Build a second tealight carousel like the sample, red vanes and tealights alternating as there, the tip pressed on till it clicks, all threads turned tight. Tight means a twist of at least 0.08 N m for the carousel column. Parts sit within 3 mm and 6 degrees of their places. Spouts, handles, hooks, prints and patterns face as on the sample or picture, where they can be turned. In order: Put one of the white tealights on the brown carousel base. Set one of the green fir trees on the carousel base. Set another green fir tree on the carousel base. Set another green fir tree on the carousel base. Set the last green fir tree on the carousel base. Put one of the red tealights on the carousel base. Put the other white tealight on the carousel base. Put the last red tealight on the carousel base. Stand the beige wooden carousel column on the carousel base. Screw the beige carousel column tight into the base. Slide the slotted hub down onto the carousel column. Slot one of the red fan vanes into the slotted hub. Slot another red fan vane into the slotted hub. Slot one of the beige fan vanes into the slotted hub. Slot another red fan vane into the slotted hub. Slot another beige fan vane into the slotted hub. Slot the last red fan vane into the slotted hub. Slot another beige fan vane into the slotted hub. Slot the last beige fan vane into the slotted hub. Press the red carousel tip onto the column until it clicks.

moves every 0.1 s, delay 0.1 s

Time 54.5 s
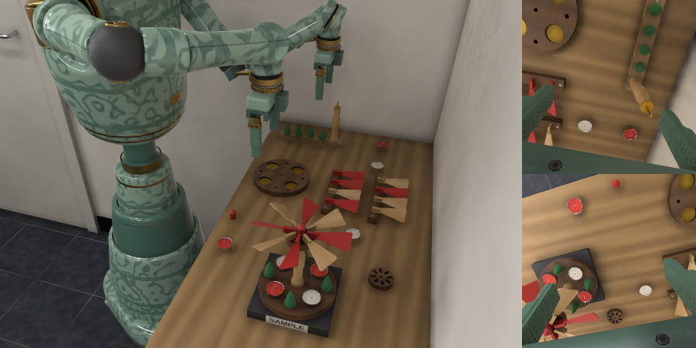C536 R504638467500600500535500594110e444570429 L548653566500600501534499594110e482627562

hold
B500500497
R500499500 B499500490
B499500481
L499499500 B498500471
R499500500 B497500461
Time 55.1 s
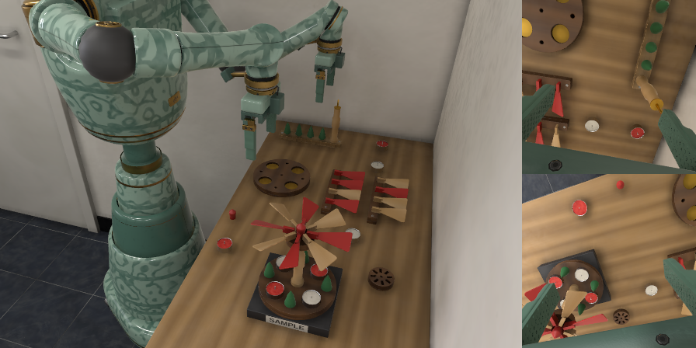C536 R501637464500600500539500592110e441570428 L549654561500600501537500593110e482627560

L499499500 B496499451
B496499443
B495499436
B495500431
B495500425
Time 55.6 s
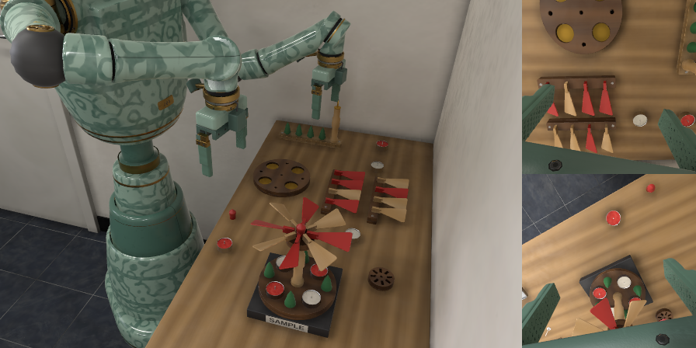C536 R477638446500600500558500581110e409570424 L545653530500600501557499582110e480627543

B494500421
B494499418
B494499417
B494500416
B494500417
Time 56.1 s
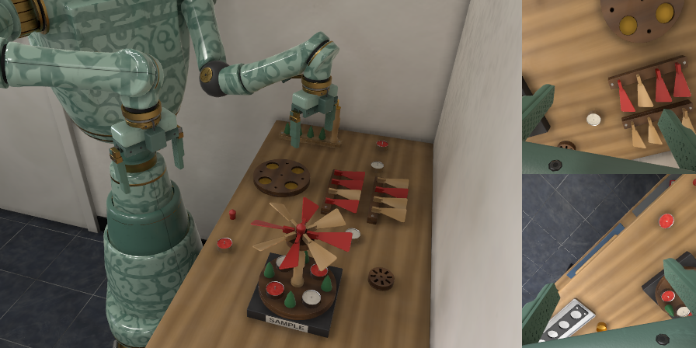C536 R444638433500600500578500563110e377570429 L532653495500600501577499564110e474627528

B494500419
B494499422
B495499426
B495499432
B495500440
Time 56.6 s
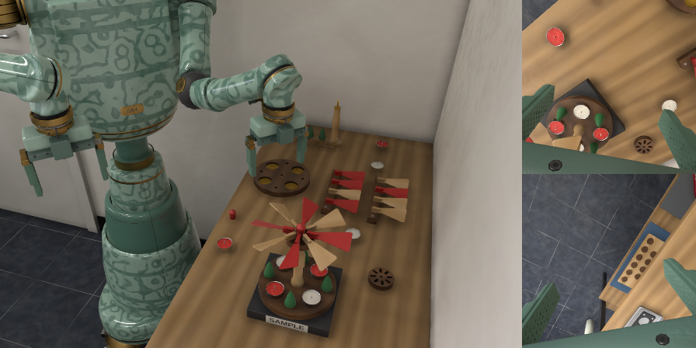C536 R406638429500600500592500539110e340570444 L508653464500600501592499540110e462627511

B496500447
B497500455
B498500464
B498500474
B499500484
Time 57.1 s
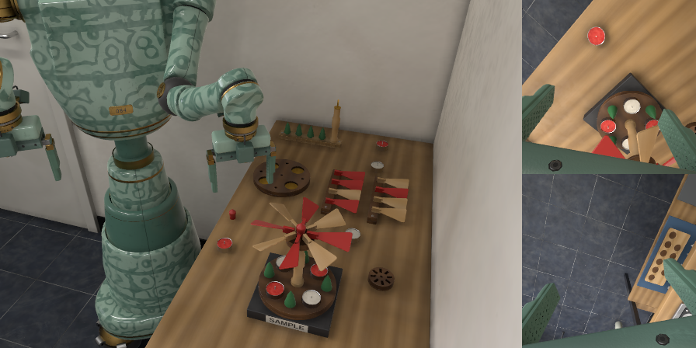C536 R385638432500600500597500523110e320570459 L491653449501600501597499524110e452627503

hold
hold
hold
hold
hold
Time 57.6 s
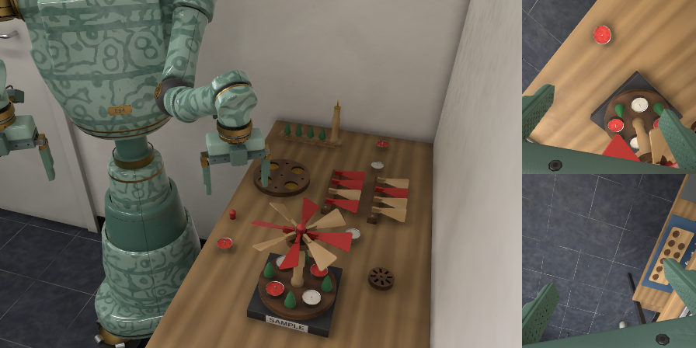C536 R382638432500600500598500521110e318570462 L489653448500600501597499522110e450627502

L510498504499500500460
L522500508498500500460e504499498
L537510514497500499460e517509505
L547521518497500499480
L553529520496500499500
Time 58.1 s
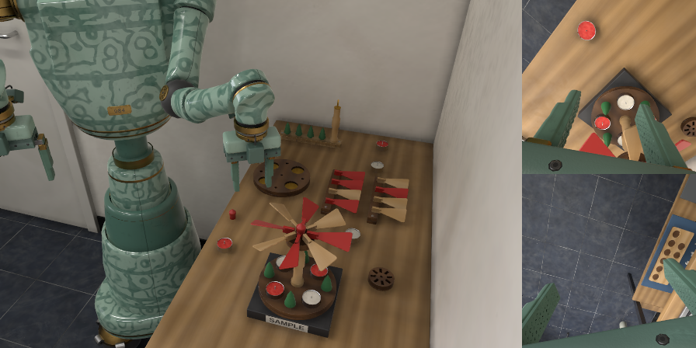C536 R382638432500600500598500521110e318570462 L500656451501600498598499522049e453628502

L554532520496500499500
L554534520495500499500
L553533520495501499500
L553533520495501499500
L553533520495500499500
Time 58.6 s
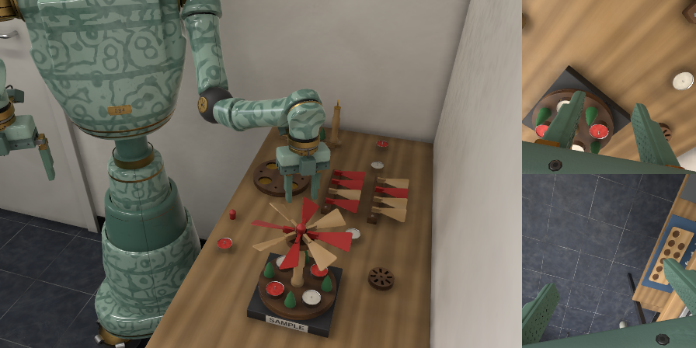C536 R382638432500600500598500521110e317570462 L528673462502600490598500521050e473638512

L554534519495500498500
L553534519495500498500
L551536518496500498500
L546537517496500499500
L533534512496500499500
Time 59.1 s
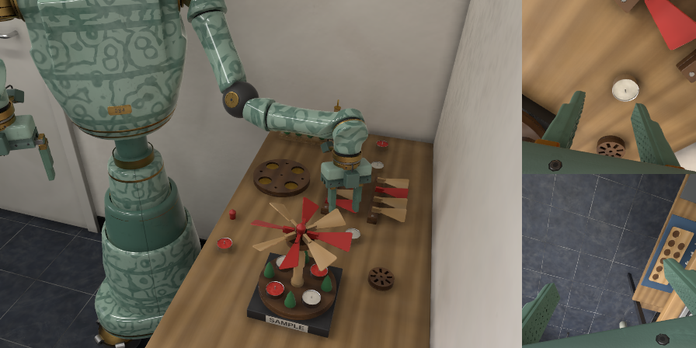C536 R382638432500600500598500521110e317570462 L556691471503598483598500521050e489635516

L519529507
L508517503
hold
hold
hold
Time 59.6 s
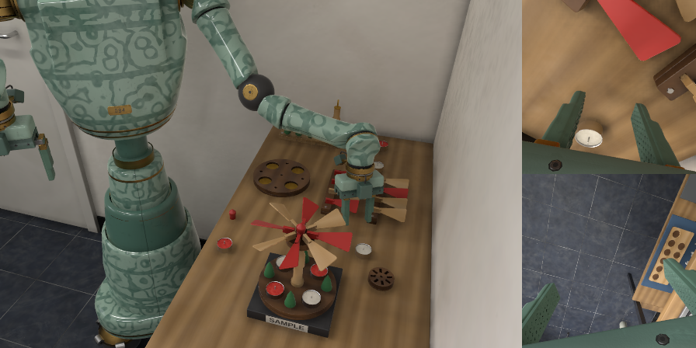C536 R382638432500600500598500521110e317570462 L563701474504598480598500521050e499632518

L500492497498494498500e493505501
L501484493497489497500e488506498
L501483486497486497500
L501486479496485498500
L501492472495483497500
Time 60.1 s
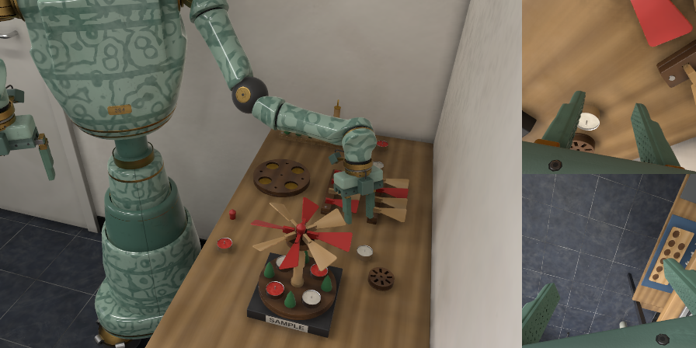C536 R382638432500600500598500521110e318570462 L564696470511597477593498536050e495633517

L502497468494481497500
L502502469494482497500
L501506475495484497500
L500512484495488498500
L500515491496492499500
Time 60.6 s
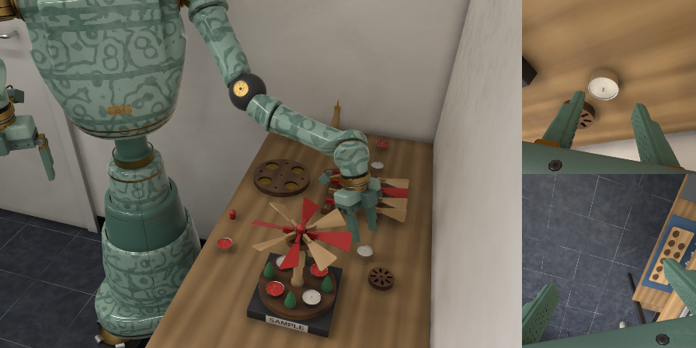C536 R382638432500600500598500521110e318570462 L565696455523594473578499563050e493627509

L501511497498495499500
hold
hold
hold
hold
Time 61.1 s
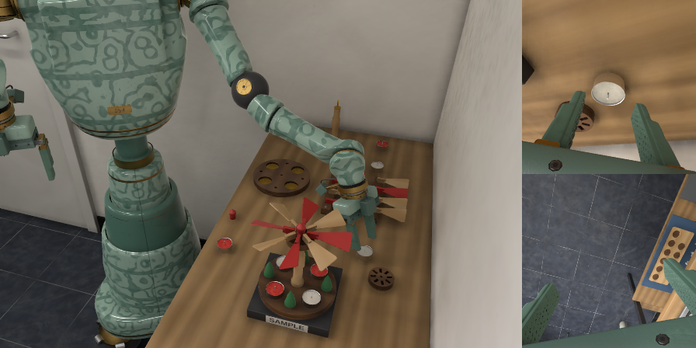C536 R382638432500600500598500521110e318570462 L565700454526593472574500567050e495626509

hold
L500499501
L500499502
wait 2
L500500500
hold
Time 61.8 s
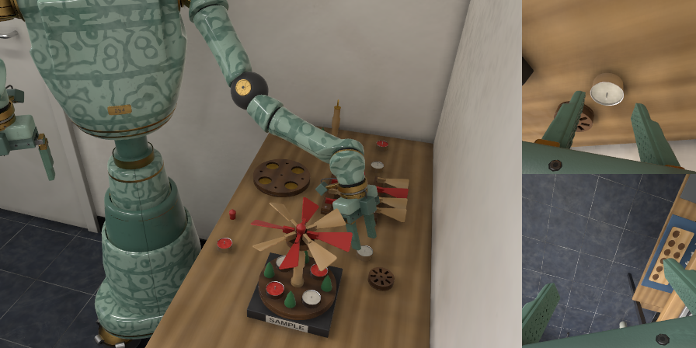C536 R382638432500600500598500521110e318570462 L565700454526593472574500567050e494626509

L501504499
L502511496
L503515495500500501500
L502513498
L500508500e524484507
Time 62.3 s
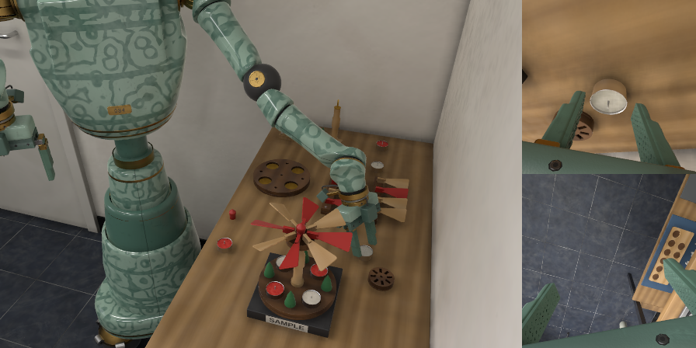C536 R382638432500600500598500521110e318570462 L566705452525593472574500567050e506619512

L498503500e510493503
Le503498501
hold
hold
L500500501500501500484
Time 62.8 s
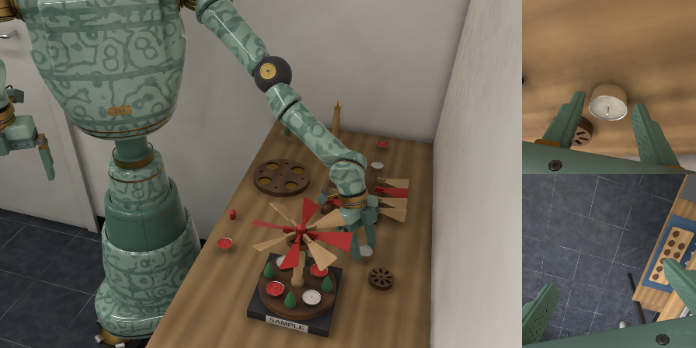C536 R382638432500600500598500521110e317570462 L565706452525593472574500567050e509618512

hold
hold
L499499500
hold
hold
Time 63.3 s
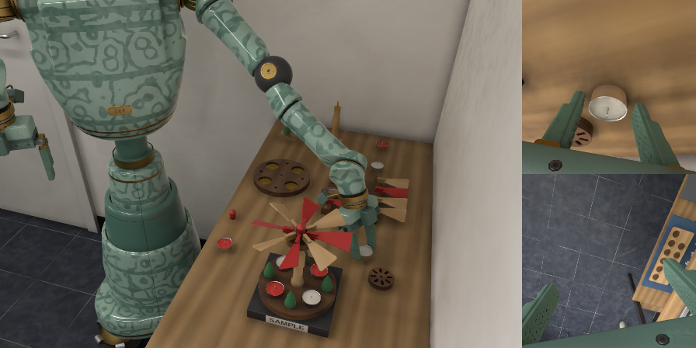C536 R382638432500600500598500521110e317570462 L565706452525593472575500567037e509617512

hold
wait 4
L505497502499495499500
L509495502499491498500
L507492501499492498500e485508494
L502490503500495499500e473514490
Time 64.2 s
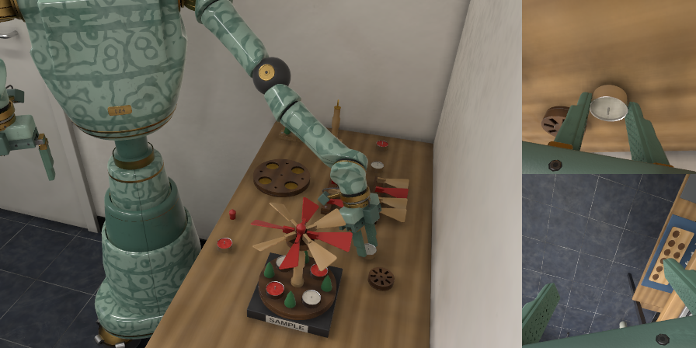C536 R382638432500600500598500521110e318570462 L568705453528592473569500572037e508618512

L497486509e460521488
L493481514
L494483512
L497491506
hold
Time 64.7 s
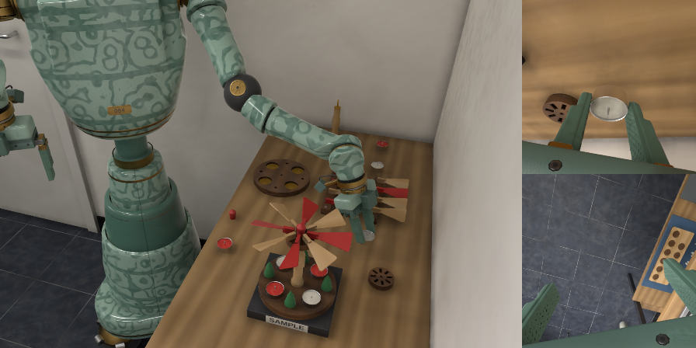C536 R382638432500600500598500521110e318570462 L566698457529592474567499574037e490627507

hold
hold
hold
hold
L500499500
hold
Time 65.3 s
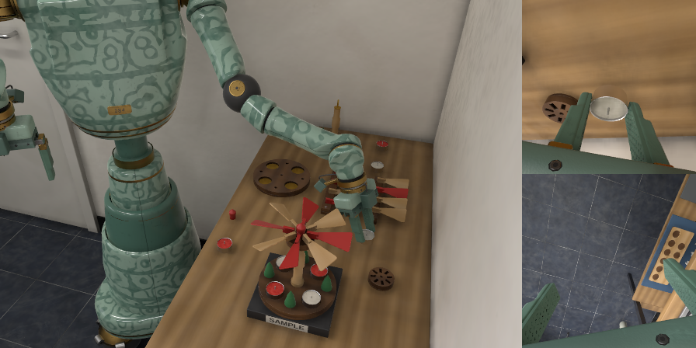C536 R382638432500600500598500521110e318570462 L566698457529592475567499574037e490627507

hold
L499497502500501500500
L495491511501506501500
L489485524502511502500
L481486541503518502500
L474491554503522502500
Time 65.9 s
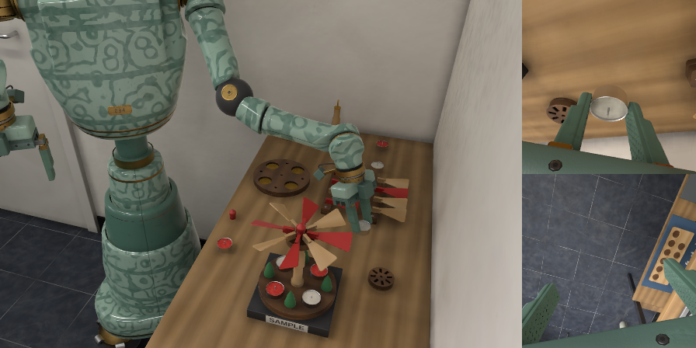C536 R382638432500600500598500521110e318570462 L563693464525593473575499566037e485629507

L471496562502525502500e474533530
L471499564502525502500e481533539
L472500564501526502500e486531546
L472501564501526502500e489528552
L471501564500526502500e491526559
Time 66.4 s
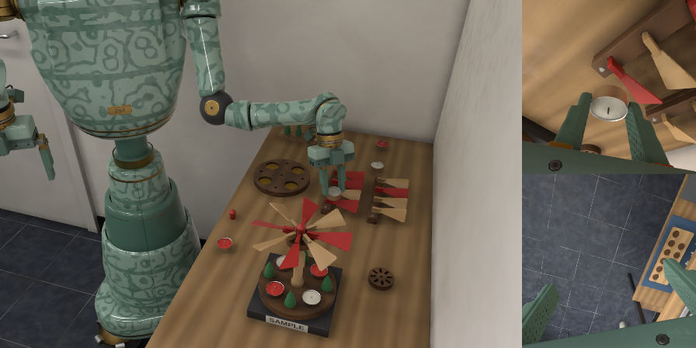C536 R382638432500600500598500521110e318570462 L549692496510594469596499528037e473645523

L471501564499525502500e492522565
L471502565498525501500e491516564
L472504564497525501500e489510555
L475508555496522501500e489505539
L480513543497518501500e491502525
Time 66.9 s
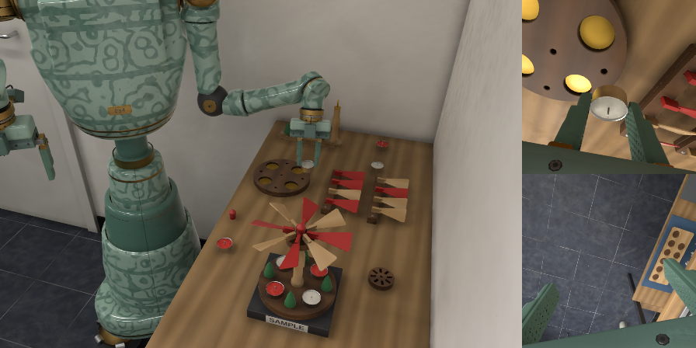C536 R382638432500600500598500521110e318570462 L533693531493593465598500480037e466655557

L488515525498512501500e494500508
L495514511e498500496
L499509502
hold
hold
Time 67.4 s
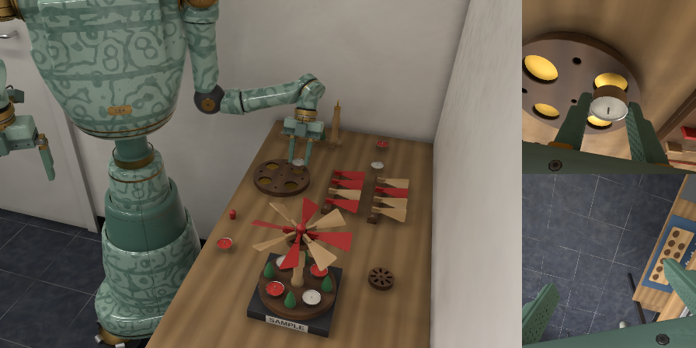C536 R382638432500600500598500521110e318570462 L530699537488593464595500470037e464655558

L500500501
hold
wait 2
L500501502
L500502504
L500504503
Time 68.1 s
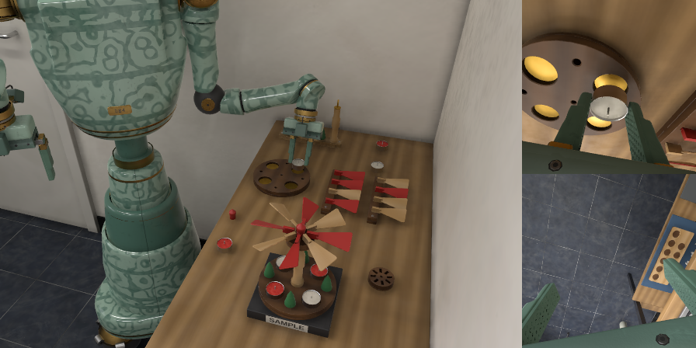C536 R382638432500600500598500521110e318570462 L530699537488593464595500470037e464655558

L500505501
L500506500
L500506500e499499492
L500505500e500499490
L500505500e500499491
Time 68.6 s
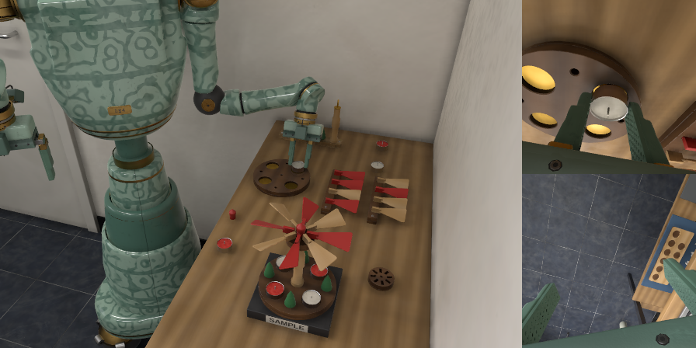C536 R382638432500600500598500521110e318570462 L530702538488593464595500470037e464655556

L500506501e500499492
L500505501
L500499501
hold
hold
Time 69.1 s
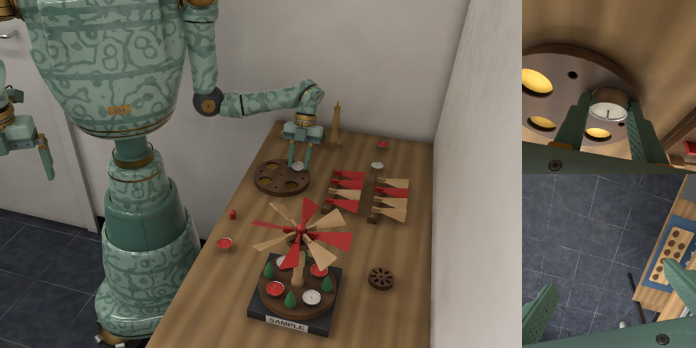C536 R382638432500600500598500521110e318570462 L530703538488593464595500470037e464655553

hold
hold
hold
L500500501500501500507
hold
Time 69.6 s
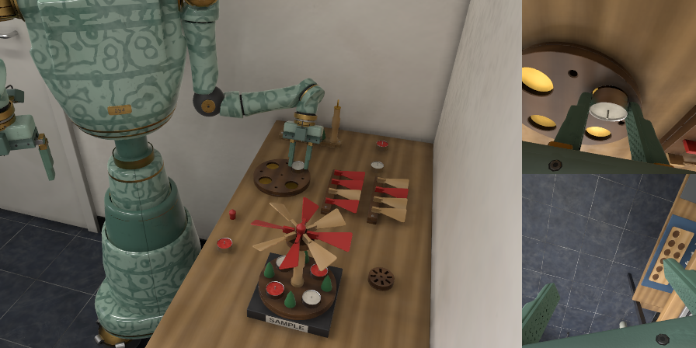C536 R382638432500600500598500521110e318570462 L530703538488593464595500470036e464655553

hold
hold
hold
hold
L501490503500503498500
L502481507501507496500
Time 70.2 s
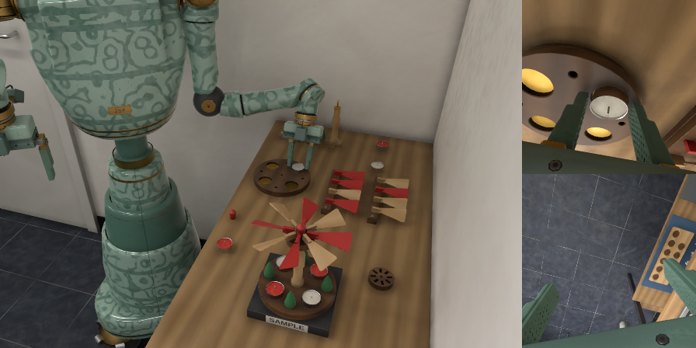C536 R382638432500600500598500521110e318570462 L531702539488593465595500468043e464655554

L505478520503516493500e505501537
L509481535505526489500
L514485549507535487500e513495551
L517487557508541486500e514492545
L518489561509544487500e513491538
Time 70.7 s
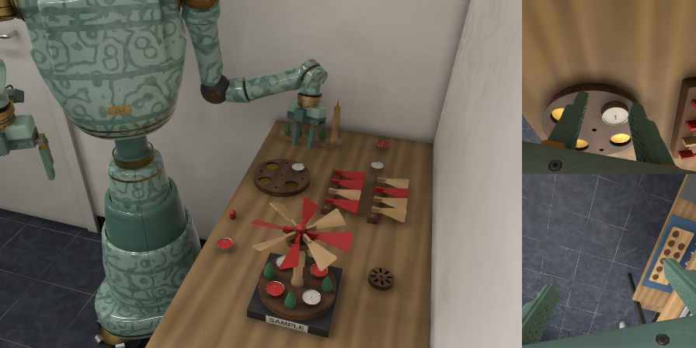C536 R382638432500600500598500521110e318570462 L535693554492597477572490432043e468654572

L518491561509543489500e510491531
L517495557509540491500e508493521
L514500549509535493500e506496510
L509508533507526496500e502501497
L505513518505517498500e501504488
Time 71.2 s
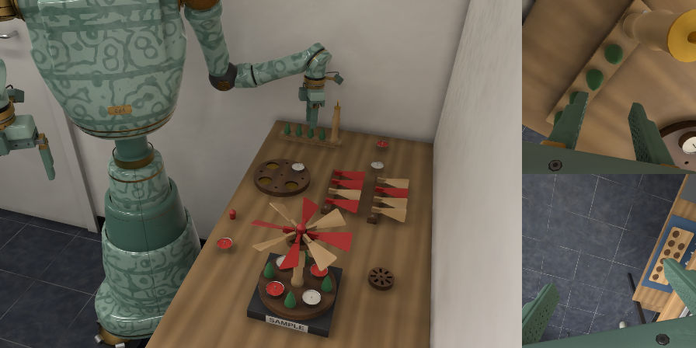C536 R382638432500600500598500521110e317570462 L544691584499600497505497400043e473651585

L502511507503508499500
hold
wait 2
L500500500
hold
L500501500
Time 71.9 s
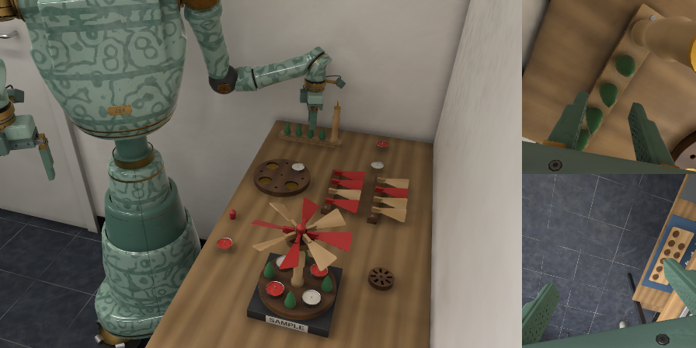C536 R382638432500600500598500521110e318570462 L545694586500600500498500400043e473652583

hold
hold
hold
L499515500500500500492e499505481
L498529499500501500500e498507469
L498529498
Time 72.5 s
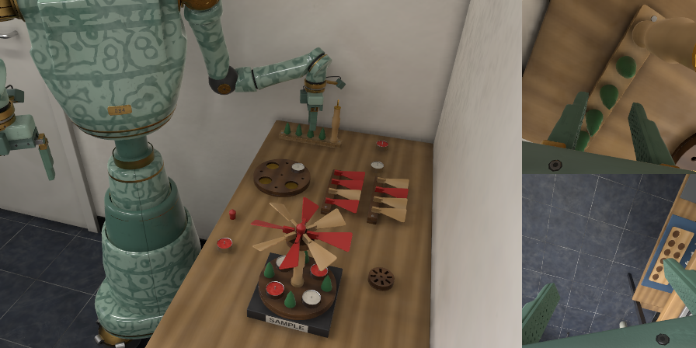C536 R382638432500600500598500521110e318570462 L545696586500600500498500400043e473652580

L499519499
L499509500
hold
hold
L500500500
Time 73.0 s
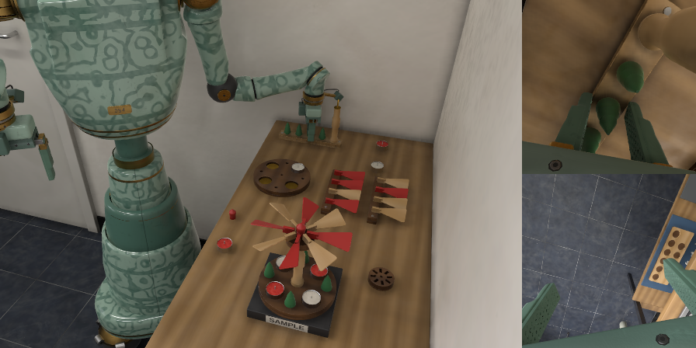C536 R382638432500600500598500521110e318570462 L544705586500600500497500400036e473654573

L500500500500500500476
hold
hold
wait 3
Le502501490
L501500500e506502474
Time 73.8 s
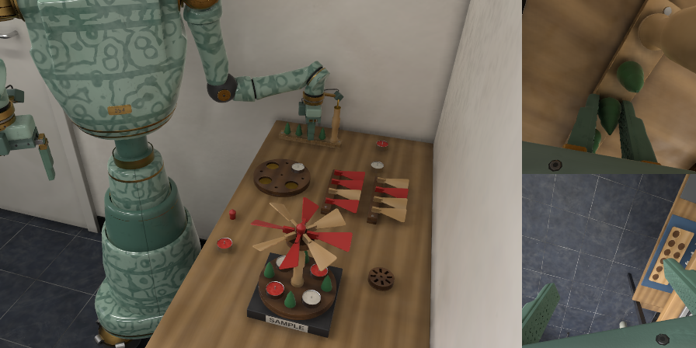C536 R382638432500600500598500521110e318570462 L544705586500600500497500400022e473654571

Le511501461
L501500500500500499500e515499455
Le519495454
L502499500e523490454
Le527485456
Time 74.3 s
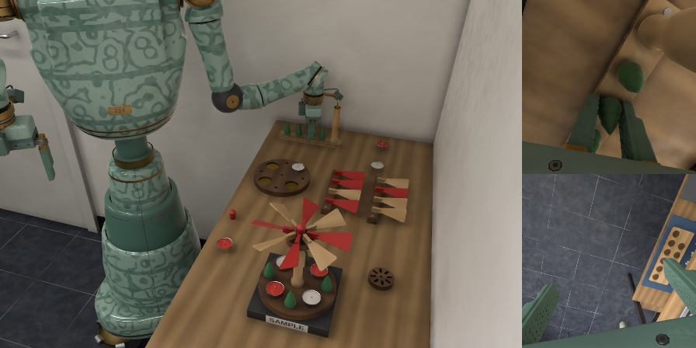C536 R382638432500600500598500521110e318570462 L544705586500600500497500400022e478653554

Le530481458
L502499500e533477460
Le536473464
L502499500500500499500e538468470
L502498500e537466476
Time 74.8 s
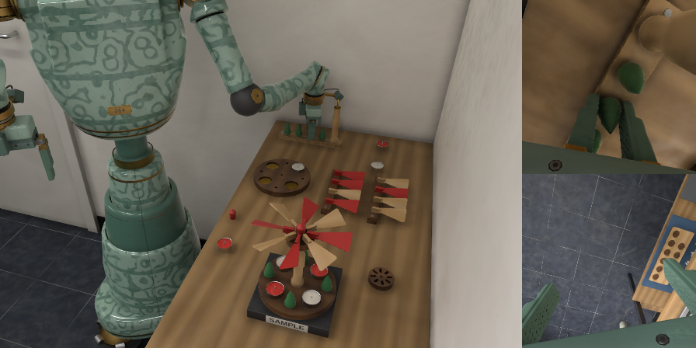C536 R382638432500600500598500521110e318570462 L544705586500600500497500400022e494643534

L502491500
L502481499
L501467499500502499500
L498455497500504500500
L495449492500505500500
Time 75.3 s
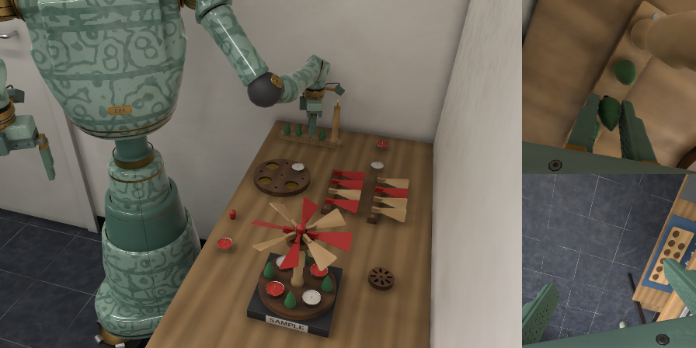C536 R382638432500600500598500521110e318570462 L544695585501600500495500400022e505631523

L492449487500505501500
L488455480500505501500
L485463473500505500500
L481475467500505500500
L478486462500505501500
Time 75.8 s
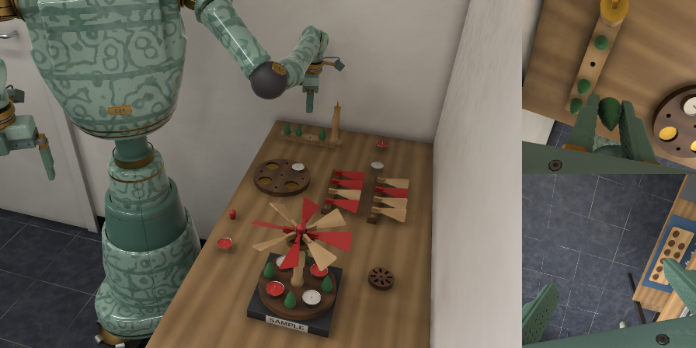C536 R382638432500600500598500521110e318570462 L538673575501600500486500401022e503618508

L477496459499505501500
L476505458499505500500
L478515462499504500500
L481523467500504501500
L485532475500504501500e461511496
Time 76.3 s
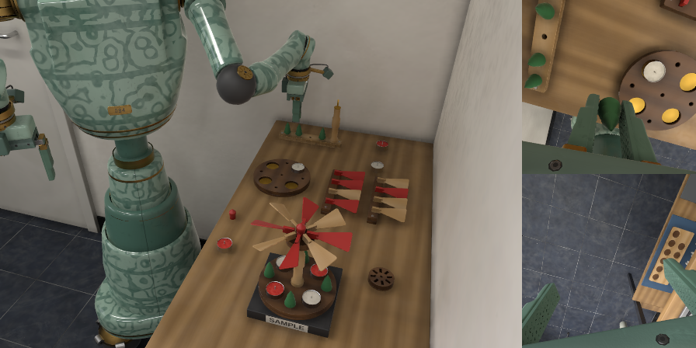C536 R382638432500600500598500521110e318570462 L527673556501600500479500402022e485617497

L489540481500505500500e468514502
L493544487499505499500e475519509
L495545492499504500500e480521513
L497534497e488516512
L499521500500501499500e494510508
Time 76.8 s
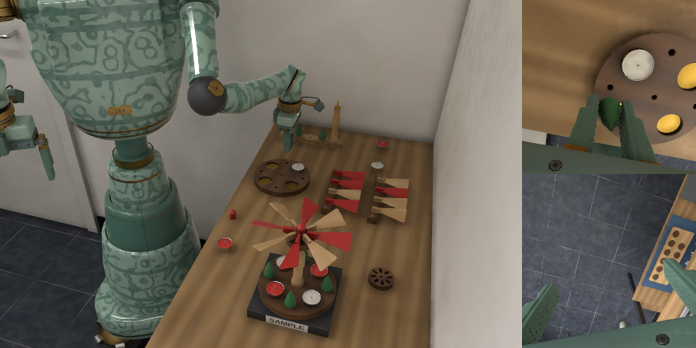C536 R382638432500600500598500521110e318570462 L522694547500600500471500404022e469626500

L500510501
L500504500
hold
hold
hold
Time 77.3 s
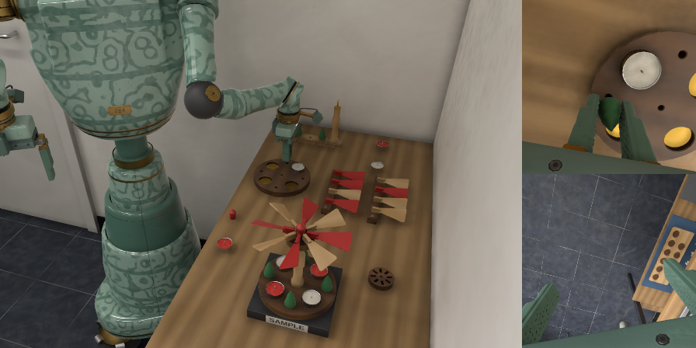C536 R382638432500600500598500521110e318570462 L522700547501600500470500405022e467628502

L500500501499500500500
L501501501497500498500
L501503501496500497500
L500505501
L500506500
L500506500
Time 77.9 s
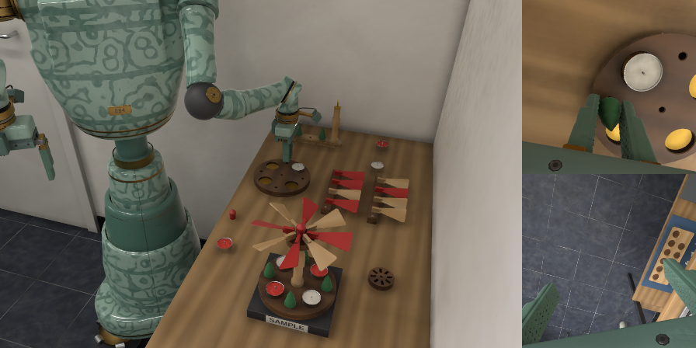C536 R382638432500600500598500521110e318570462 L522702547503600496470497405022e467630503

L500505500
L500505501
L500506500
L500508500
L500509500
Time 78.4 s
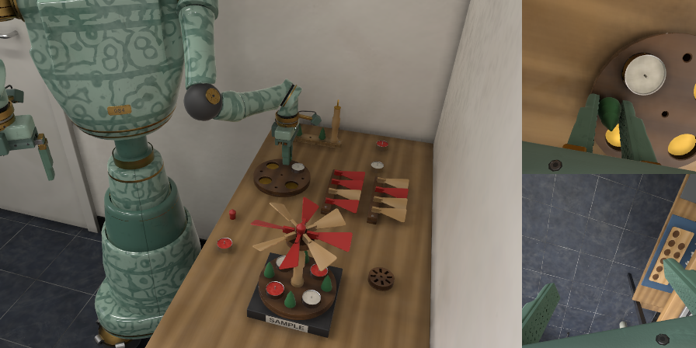C536 R382638432500600500598500521110e317570462 L522704547503600496470497405022e467631504

L500509501
L501500500
hold
hold
hold
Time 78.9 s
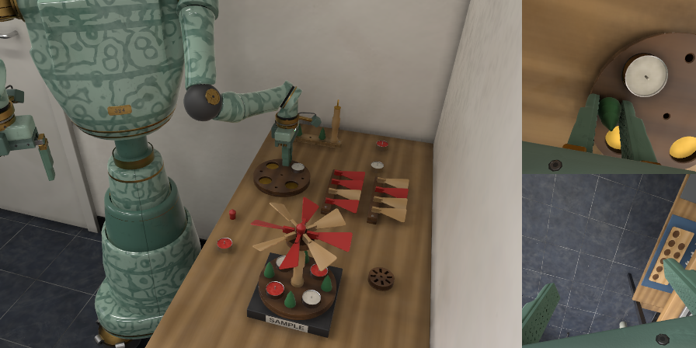C536 R382638432500600500598500521110e318570462 L522705547503600496470497405022e466631504

hold
L501500500500500500510
L501500500500500500509
hold
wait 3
L500487501500500500505
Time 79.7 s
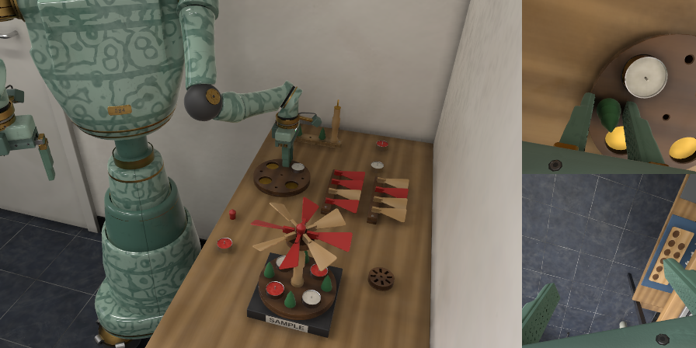C536 R382638432500600500598500521110e318570462 L522705547503600496470497405031e466631504

L500475502
L500469505500498500500
L500471511500496501500
L501475519500495501500e519494498
L502481529500495501500e525499503
